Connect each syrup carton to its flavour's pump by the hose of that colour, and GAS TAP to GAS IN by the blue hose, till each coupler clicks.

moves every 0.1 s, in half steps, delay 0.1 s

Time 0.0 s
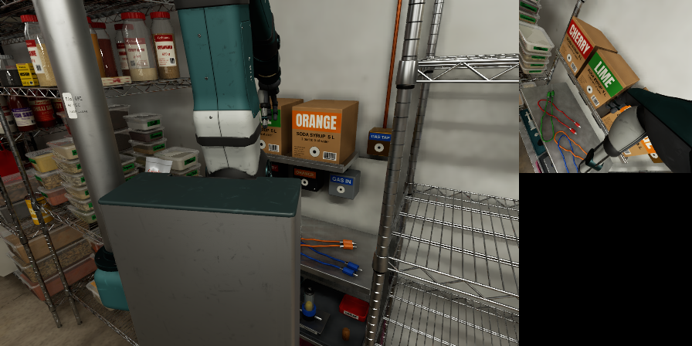C522 R504544461500600500521500598096t515488623i521606624m504606625e484464350

hold
B499500496
B495500486
B490500471
B486501456
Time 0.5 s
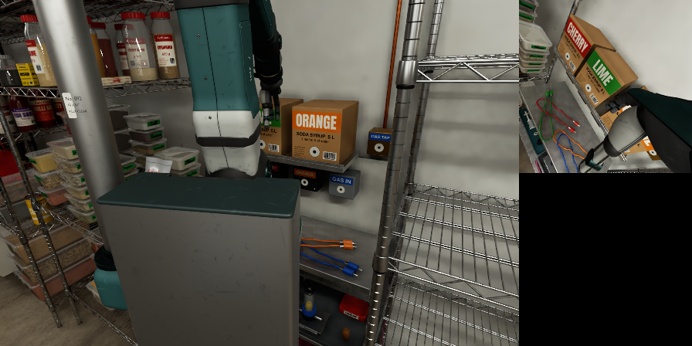C522 R508544459500600500525500597096t515488623i521606624m504606625e484464348

R502498497 B482501444
B478501434
B476502428
R499500497 B475502422
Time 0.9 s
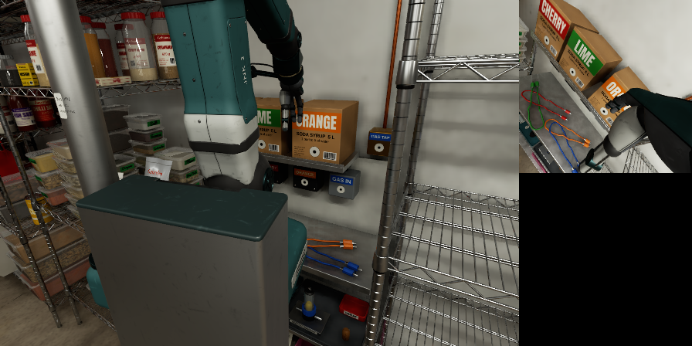C522 R525544444500600500542500591096t515488623i521606624m504606625e481464340

B474502422
B475502424
B476502429
B479501437
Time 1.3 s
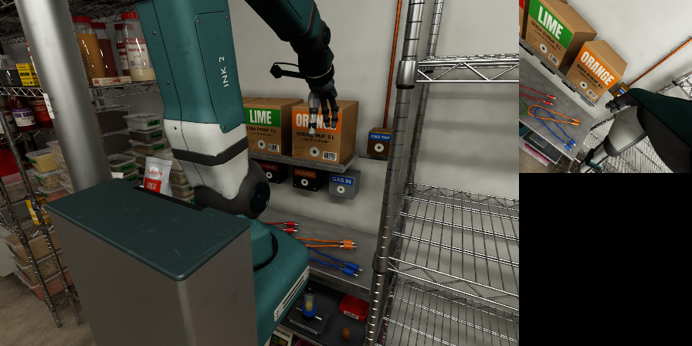C522 R539544426500600500559500581096t515488623i521606624m504606625e477464333

B482501447
B487501458
B491501472
hold
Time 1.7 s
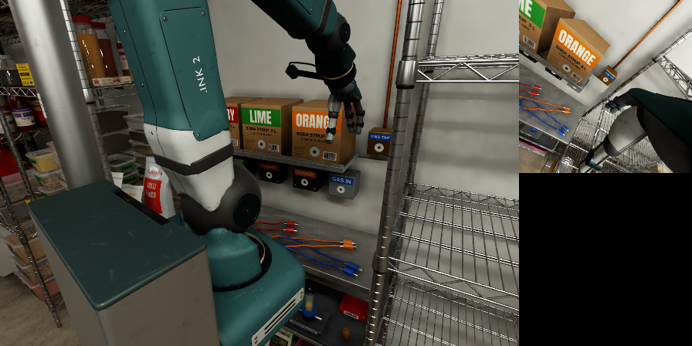C522 R547544411500600500570500572096t515488623i521606624m504606625e472464328

R499500502 B497500504
B494500518
B488500532
R497498498 B484500546
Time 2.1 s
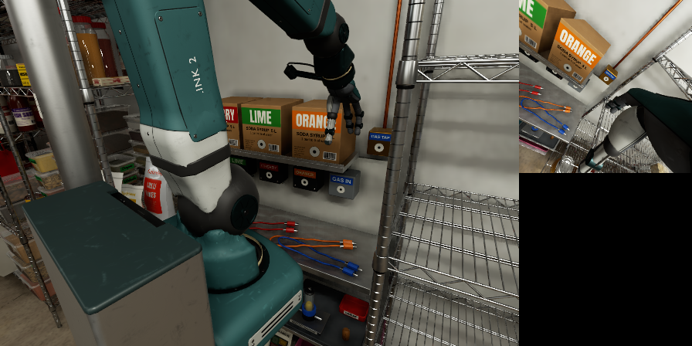C522 R544544411500600500568500573096t515488623i521606624m504606625e470464326

B479499558
B476499568
R498500499 B473498575
B472498580
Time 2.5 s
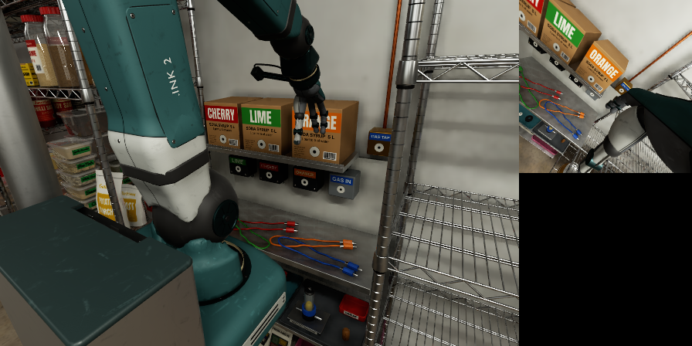C522 R524544415500600500555500583096t515488623i521606624m504606625e465464320

R498500499 B471498582
B471498580
B472498577
B475498571
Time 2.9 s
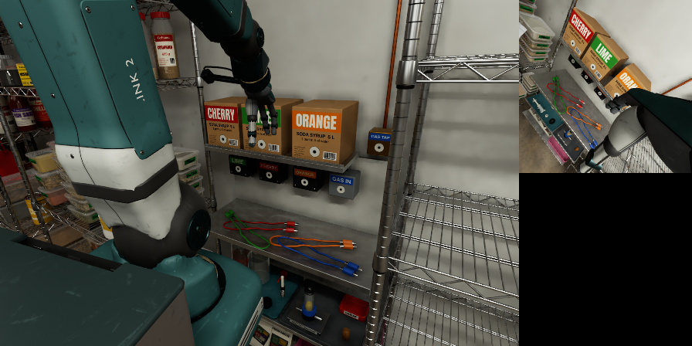C522 R495544415500600500535500594096t515488623i521606624m504606625e460464309

B478498562
B482499550
R503500502 B486499537
B492499523
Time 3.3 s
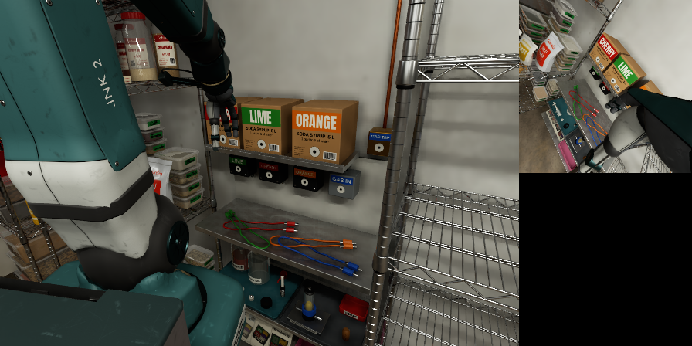C522 R473544411500600500518500598096t515488623i521606624m504606625e457464299

B497500511
B506500510
B516500523
B526500540
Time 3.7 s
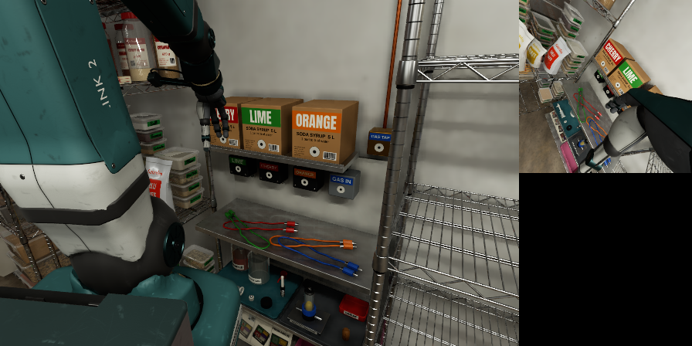C522 R469543413500600500513500599096t515488623i521606624m504606625e458464301

B534501556
B541502567
B546503574
R497500501 B548503575
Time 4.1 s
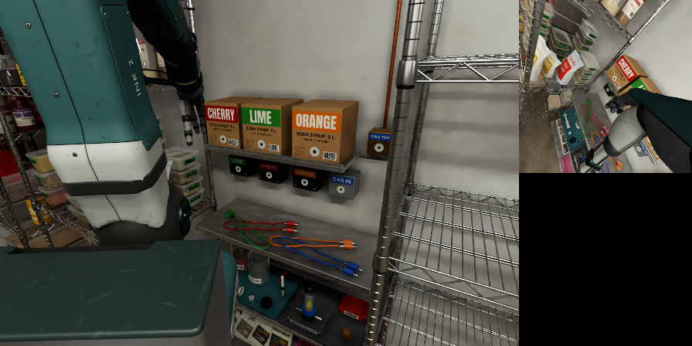C522 R453544427500600500498500600096t515488623i521606624m504606625e459464312

B546503572
R498500499 B541502565
B534502555
B526501541
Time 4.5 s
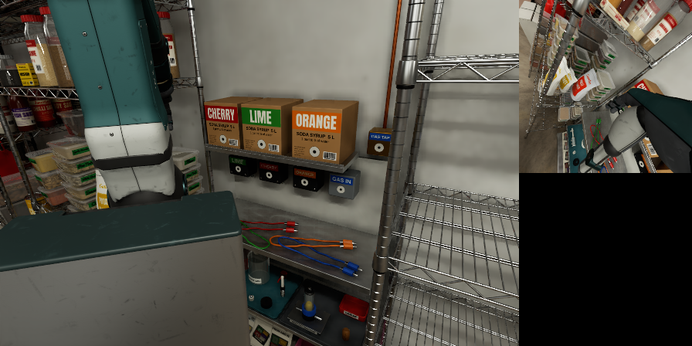C522 R429544442500600500479500598096t515488623i521606624m504606625e458464330

B516500525
R503500499
hold
hold
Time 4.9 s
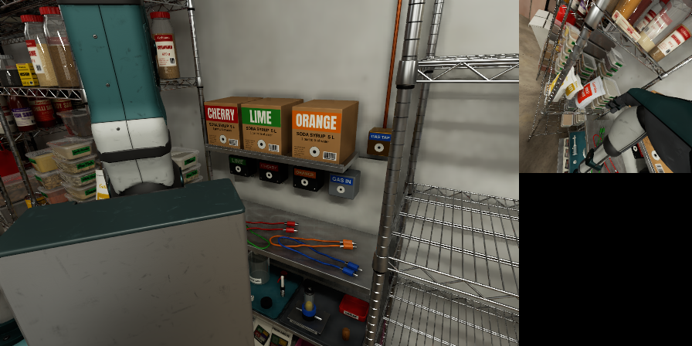C522 R421544445500600500473500596096t515488623i521606624m504606625e456464338

hold
hold
hold
hold
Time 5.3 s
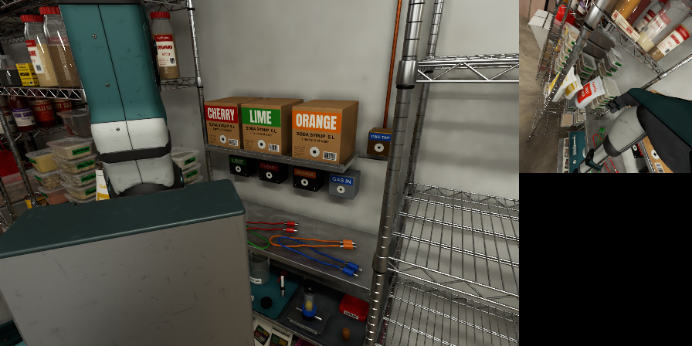C522 R421544445500600500473500596096t515488623i521606624m504606625e456464338

hold
hold
hold
R500506500
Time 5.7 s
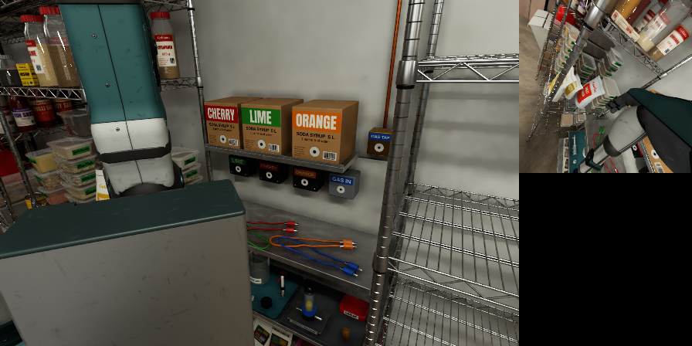C522 R421544445500600500473500596096t515488623i521606624m504606625e456464338

R500518500e500518500
R500534500e501536498
R500546500e500546500
R500554500e498544503
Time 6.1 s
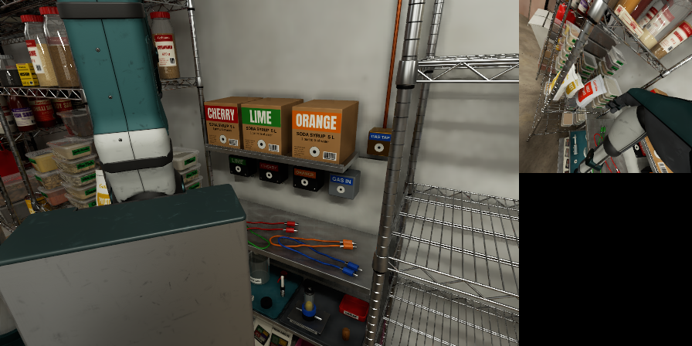C522 R421549445500600500473500596096t515488623i521606624m504606625e456467338

R500552500e498544503
R500548500e499544502
R500542500e500544500
R500542500e500544500
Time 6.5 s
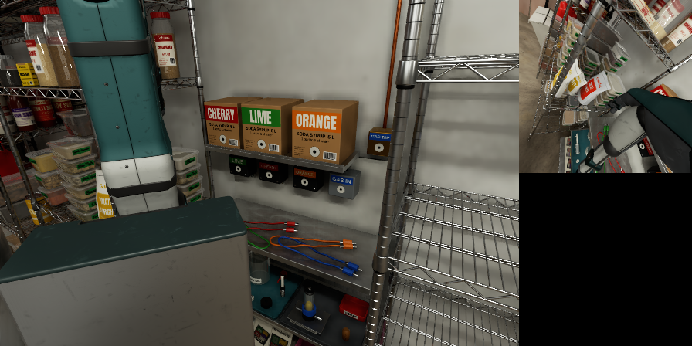C522 R421561445500600500473500596096t515488623i521606624m504606625e456478338

R500542500e500544500
R500542500e500544500
R500544500e500544500
R500542500e501544498
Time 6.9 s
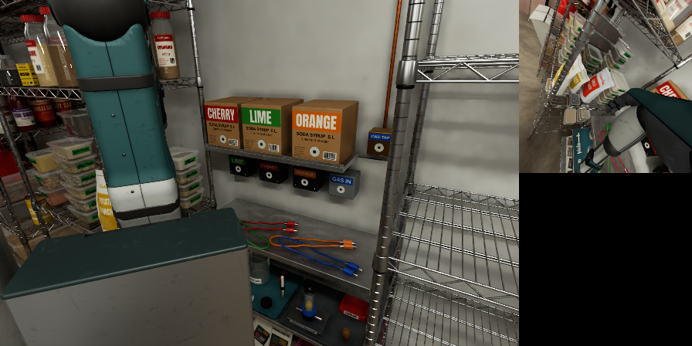C522 R421568445500600500473500596096t515488623i521606624m504606625e456485338

R500532500e500544496
R502518501e501532494
hold
R500500500
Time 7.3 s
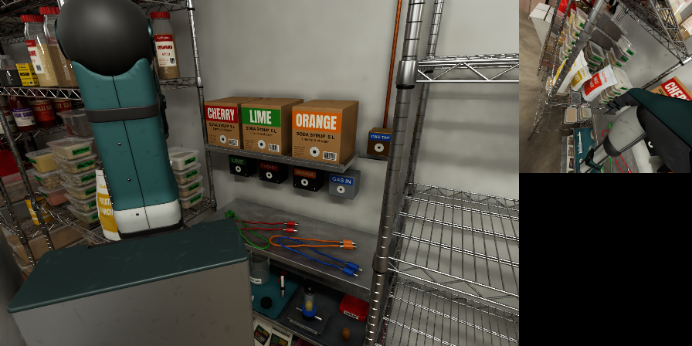C522 R421574445500600500473500596096t515488623i521606624m504606625e456494338

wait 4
Ri501500500
Ri502500500m501500500
Rm502500500
Rm502500500
Ri501500500
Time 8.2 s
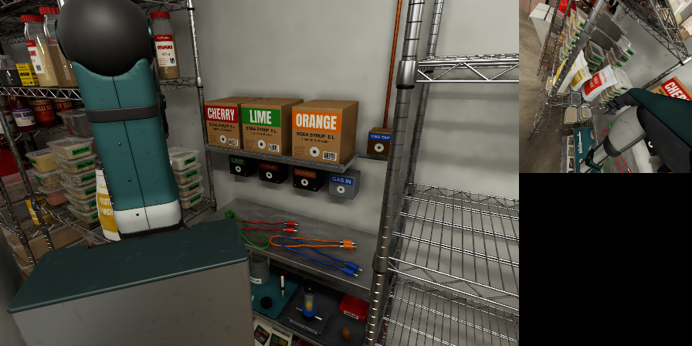C522 R421574445500600500473500596096t515488623i524605624m506606625e456494338

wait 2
R504504500t500501500i500499500m500499500
R528520507497506498500t500511501i500485501m500488500
R554538515493512496500t500512501
R576554522491518495500t500515501i500487500m500488500
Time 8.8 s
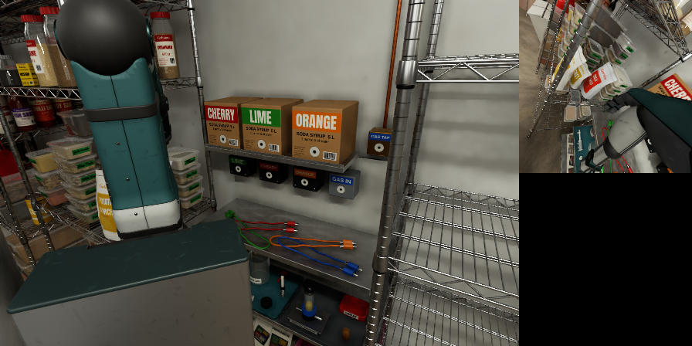C522 R425576446501600499475502597089t515494624i524597626m506600625e455494338

R587558521491520495500t500513500i500489500m500488500
R594560514494520494500t500513500i500488500m500488500
R599558510496522495500t500512500i500488500m500488500
R603556503498522496500t500512500i500490500m500488500
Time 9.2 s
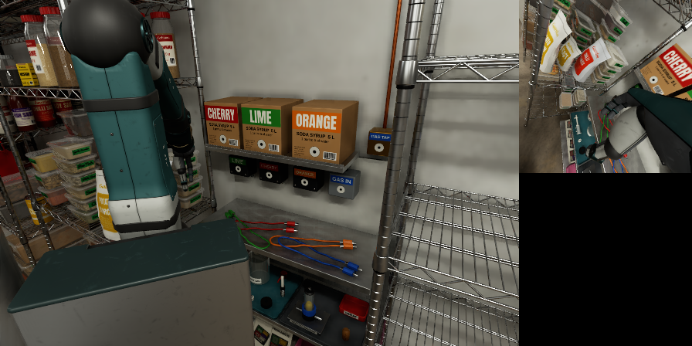C522 R441588449503600493489508599058t515510624i524581625m506585625e452493346

R605554499499522495500t500509500i500495500m500490500
R606552493500522496500t500502500i500496500m500495500
R607552489500524496500t500502500m500497500
R608550487503524495500t500504499i500496499m500497499
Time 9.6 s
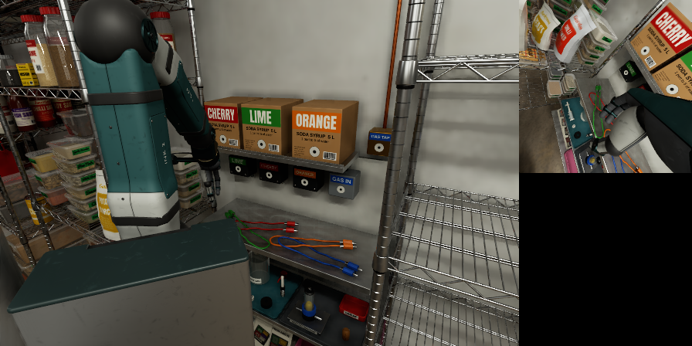C522 R463601449504599491508509599040t515519625i524573625m506575625e452492355

R609550485503524495500t500502500i500499500m500499500
R608548483503524495500t500506499i500497500m500496499
R606548482503524495500t500499500i500502500m500501500
R606548479504524493500m500501500
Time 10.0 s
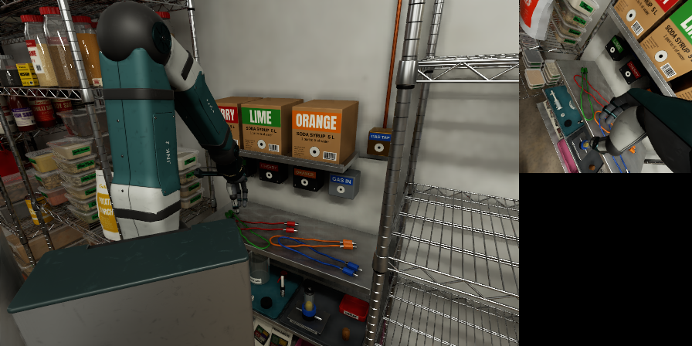C522 R484611446506599492525507597033t515523624i524571625m506571625e455493364

R607548477504524493500i500502500
R607548477502522492500
R605548476502522492500
R605550476502522492500
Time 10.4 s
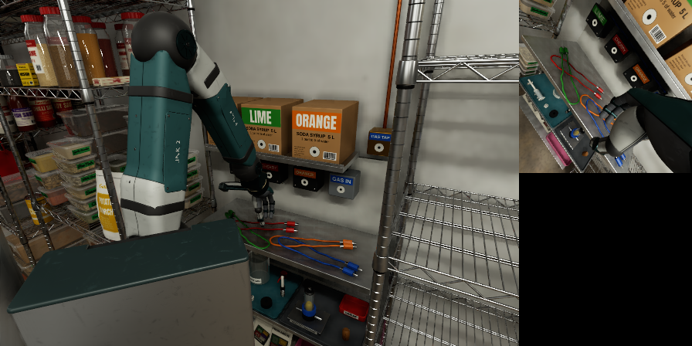C522 R501619443508599492538504592037t515521624i524573625m506573625e461495371

R605550476502520492500
R605550476502518492500
R602550477502518492500
R602550477502518492500
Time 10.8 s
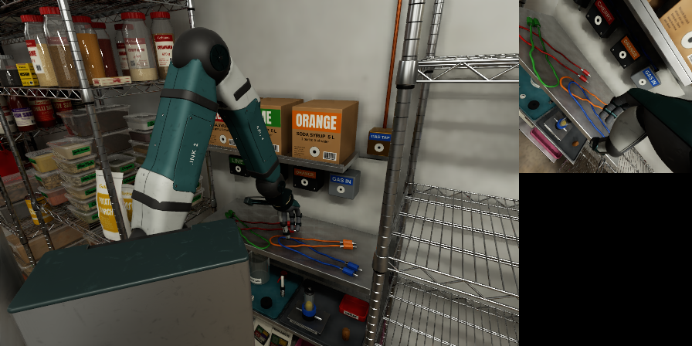C522 R524631438511599493552501585037t515521624i524573625m506573625e477502383

R602550477502516492500
R601550478502514492500
R600550480501514491500
R600550480501512491500
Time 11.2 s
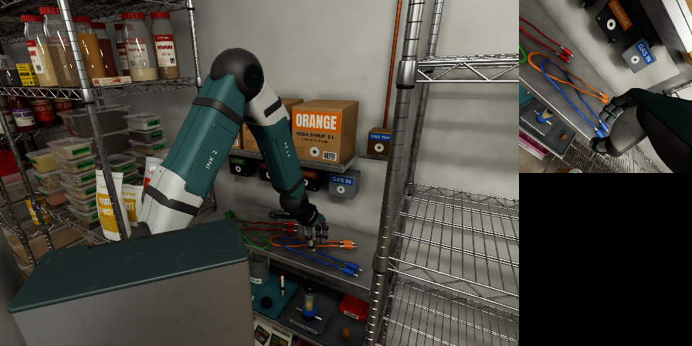C522 R544641434515599492561497579037t515521624i524573625m506573625e492511388

R600550480500512493500
R597550481500512493500
R593550485500510493500
R576548496
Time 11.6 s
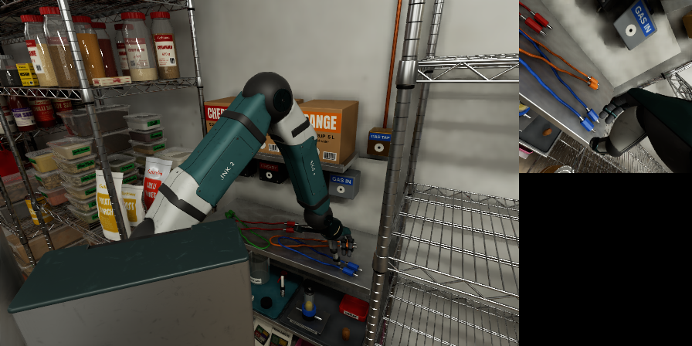C522 R561650431517598491567495574037t515521624i524573625m506573625e502519390

R554542507500502496500
R530524508
hold
hold
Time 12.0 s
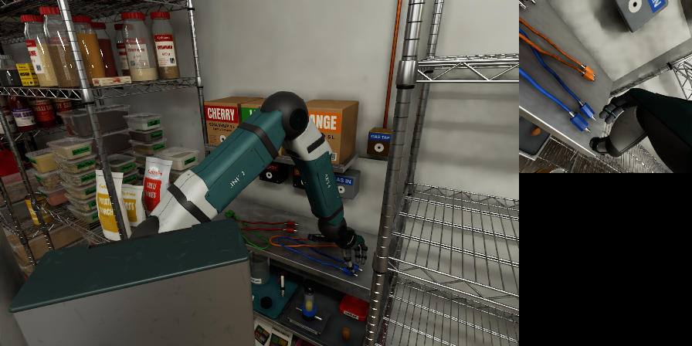C522 R571658432519598490568494573037t515521624i524573625m506573625e510528392

hold
R485510514501496498500t500504500i500496500m500496500
R471520525501494498500
R469530526500492500500t500504500i500496500m500496500
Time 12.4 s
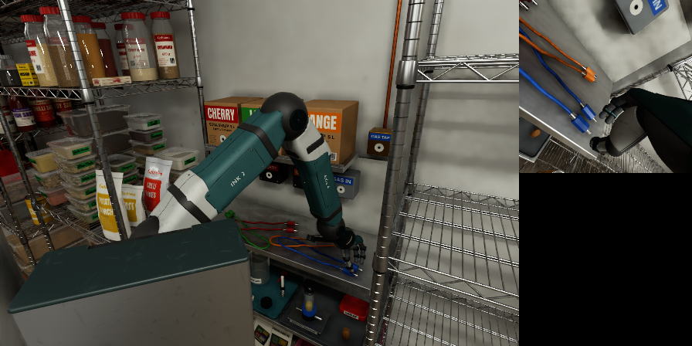C522 R568659434520598491566493575032t515523624i524570625m506571625e510530394

R477530519500494500500t500500501i500501500m501500500
R488520512t500508498i500496499m500496499
R494508506t500502500i500498500m500498500
Rt501509498i500495499m500495499
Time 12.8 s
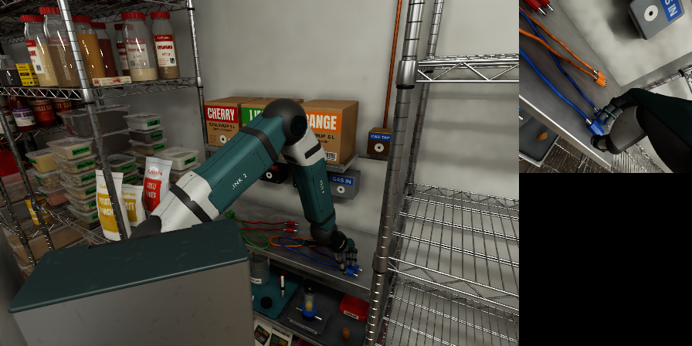C522 R565664437520598492564493577024t515528623i524567625m506567624e510533396

Rt500498501i500500501m500500501
Rt500505499i500498500m500497500
R502504501t499496501i500502501m500502501
R500506500i500501500m500501500
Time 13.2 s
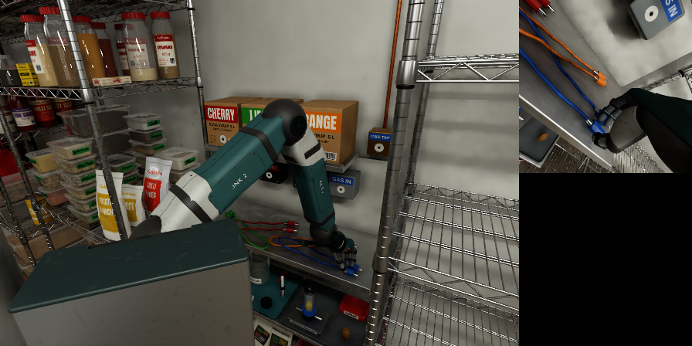C522 R565664437520598492564493577020t515530623i524566625m506566625e510533396

R500510500
R500510500
R500510500
R500510500
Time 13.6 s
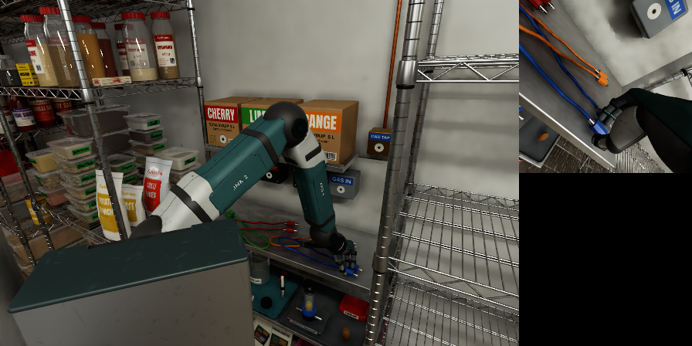C522 R565665437520598492564493577025t515527624i524567625m506567625e511534397

R502510501
R501508503
hold
R500504500m500501501
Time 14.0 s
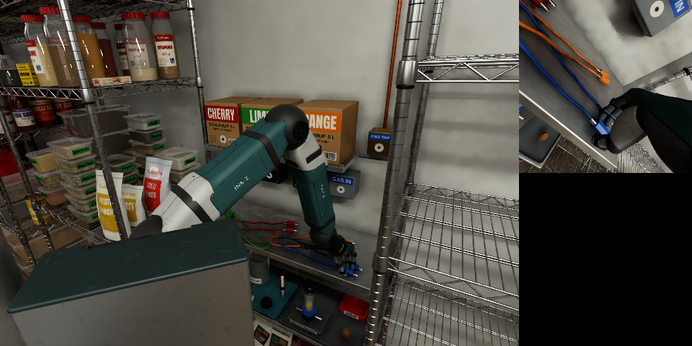C522 R565667437521598492564492577025t515527624i524567625m506566625e511536397

hold
R500504500
Rm500502501
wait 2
R502508501m501502501
R502512501
R500500500500500500500m501503501
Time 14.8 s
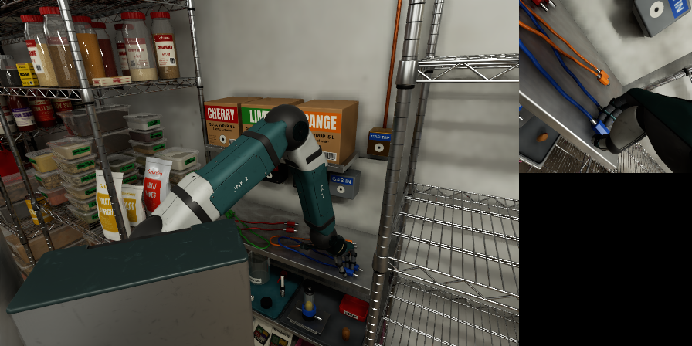C522 R565667438521597493564492577025t515526624i524567625m506566625e512536397

R500500500
hold
hold
Rm500499500
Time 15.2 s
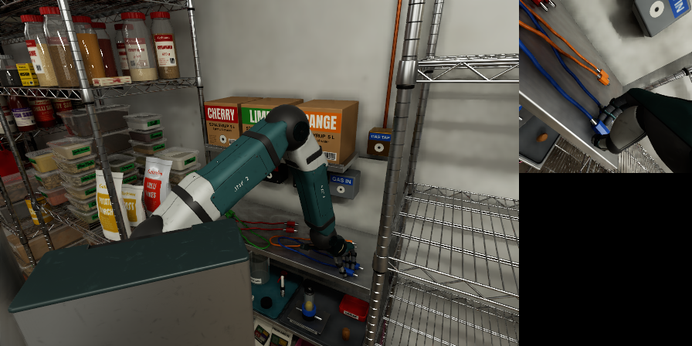C522 R565667438521597493564492577026t515526624i524567625m507569626e512536397

hold
Rm499499499
R499500502499500502500
R497502501498498503500t500501500m500498499
R499502506495492497500t501503500i500499500m500498500
R504502514492480486500t501509498i500496499m500495499
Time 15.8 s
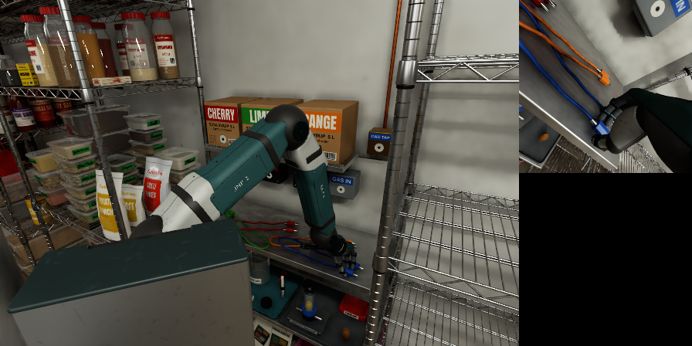C522 R565667438520598492564493577026t515526624i524567625m506567625e511536397

R506502517491474476500t501504499i500498500m500499500
R508506518490472473500t500498500
R506506517491472472500i500500501m500502501
R505506519492474470500t500497501
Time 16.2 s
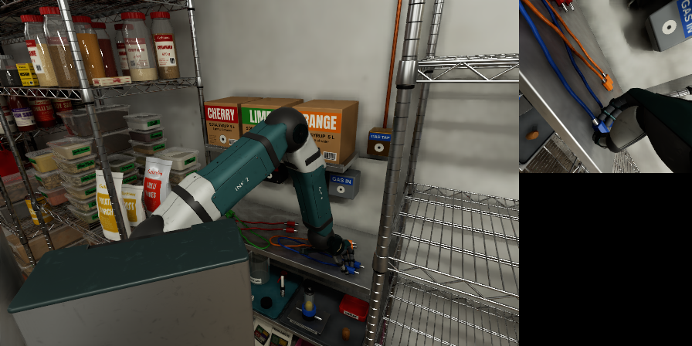C522 R567667441535593490550491586020t515530624i524566625m506565625e511538399

R504504516493476468500
R503504511494478466500
R500504507495480465500
R496504502495482465500t500501500
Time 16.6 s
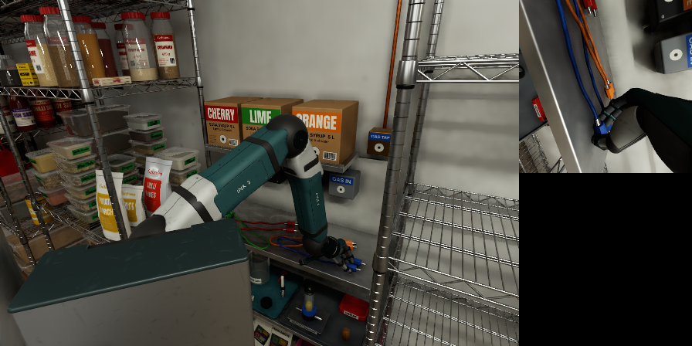C522 R569668444556582493531486594024t515527624i524565626m506566625e512542402

R496504500498484464500
R496504500498486464500
R496506500499488462500
R497506498499488462500
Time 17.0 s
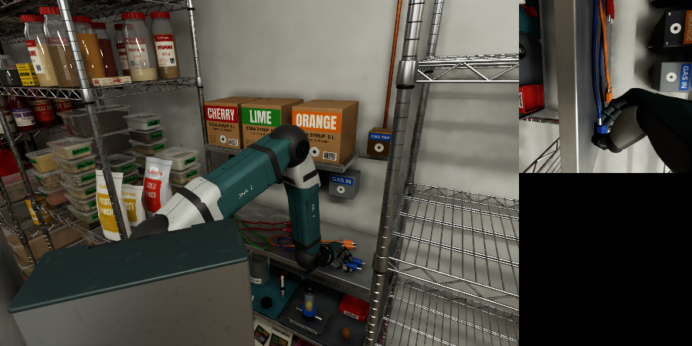C522 R569668444575566499516483597023t515528624i524566626m506566626e513549405

R497504498501492470500
Ri500500499
R500500500500500496500
Rt500502500i500498499m500498500
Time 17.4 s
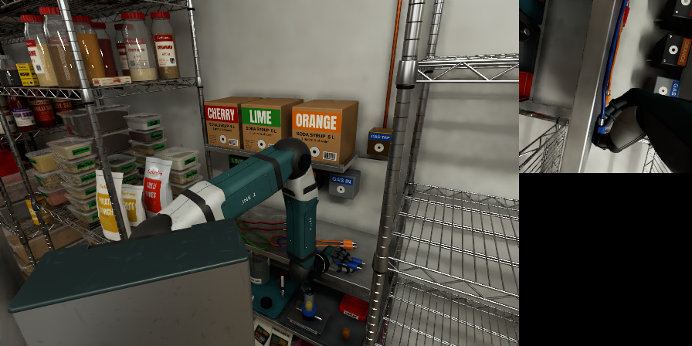C522 R568668444587549504507480598023t515528624i524566625m506566626e515556407

Rt500505500i500496500m500494500
Rt500505500i500499501
Rt500500499i500501500m500494500
Rt500499500m500494500
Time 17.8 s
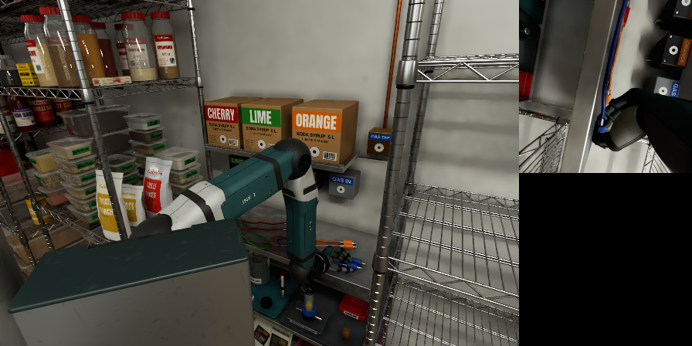C522 R568668444587549504507480598019t515530625i524566626m506561626e515556407

Rt500506499i499495499m500498499
Rt501514497i499492499m500497498
hold
Rt501514496i499493498m500495497
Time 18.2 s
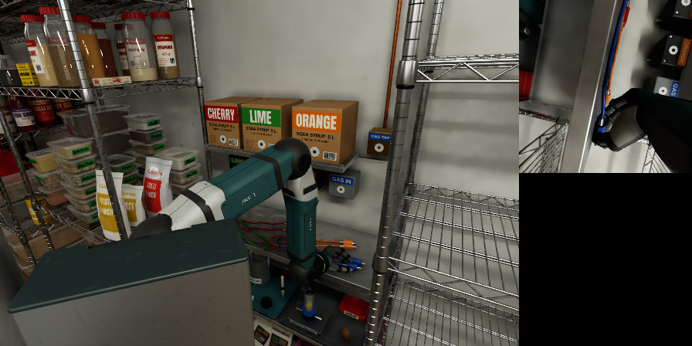C522 R568668444587549504507480598017t515530625i524564626m506560626e515556407

Rt502514496i499492498
Rt502514496m499494497
R500496500t502515496
R500488500
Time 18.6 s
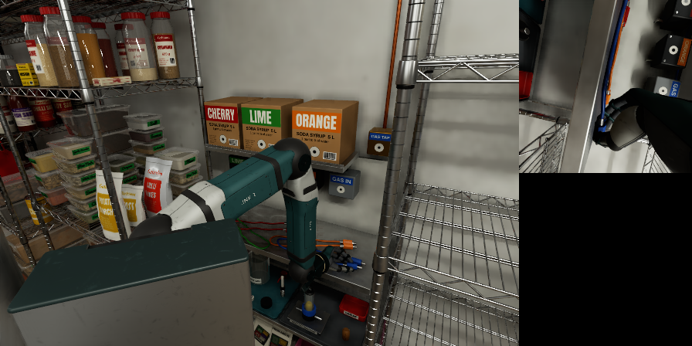C522 R568668444587549504507480598016t514531624i524564626m506560625e515556407

R500476500
R498466499t502515495i498491497
R500470500
R500484500t502516495
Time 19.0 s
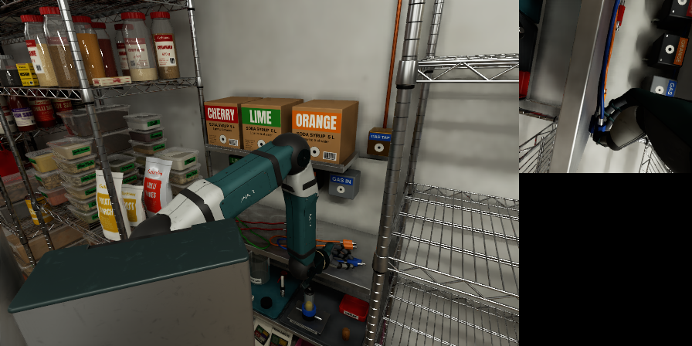C522 R568663444587549504507480598015t514531624i524564626m506560625e513551406

Rm500494498
hold
Rt503517495i499490497
R497482505494496494500t503519494i499489497m500493497
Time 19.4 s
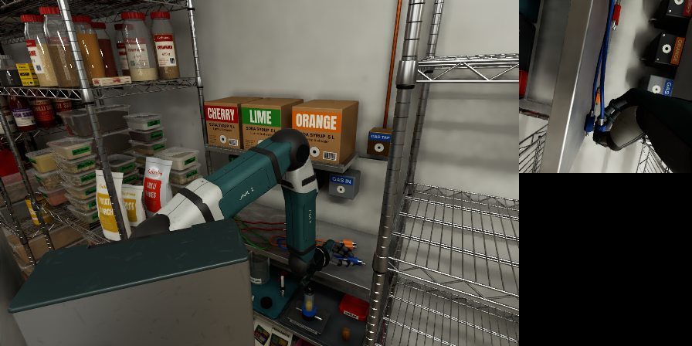C522 R568662444587549503507480598015t514531624i524564626m506559625e513550406

R490456513489490484500
R485432521484486476500
R481422524481484473500
R478420526480484472500
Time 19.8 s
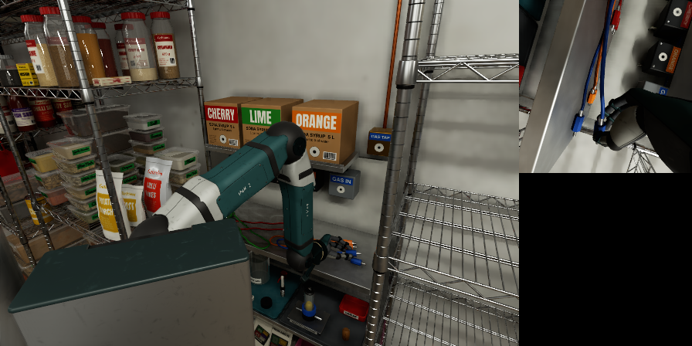C522 R567654447591541505500487599015t515532624i525564626m506559625e511545406

R469422528479482469500t503521493i497488496m500492497
R462426533481482470500
R454430535482480468500
R450434538483480469500m499492496
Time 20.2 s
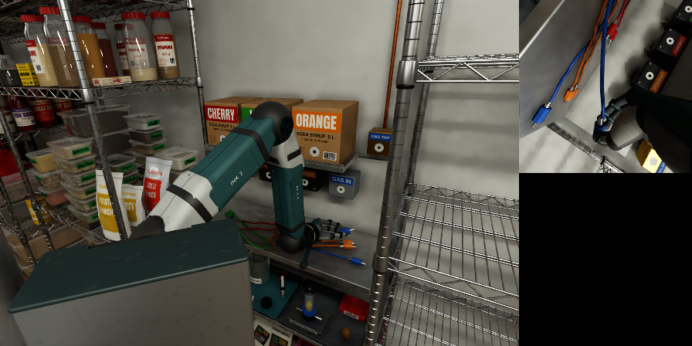C522 R561637453597523512487503599015t515532624i524564626m507559625e503534405

R447436538483480469500
R444436539486480469500
R442438540486480469500
R439444540486480469500
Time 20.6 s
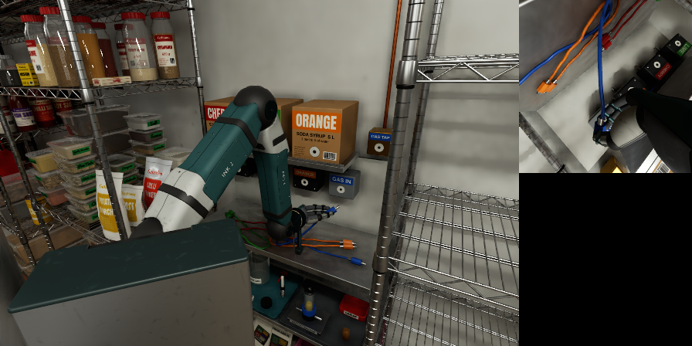C522 R550623461597503524476519595015t515532624i524564626m506559625e494525406

R435448543486480469500
R432454544486480469500
R430456544486480469500
R428458543488480470500
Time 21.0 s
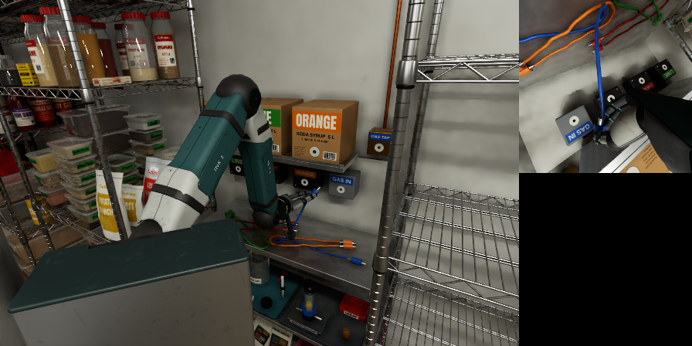C522 R536610471590483540468537587015t515532624i524564626m506559625e483518406

R428460543491480469500
R427460545491480469500
R429458546491482469500
R431452545491482472500
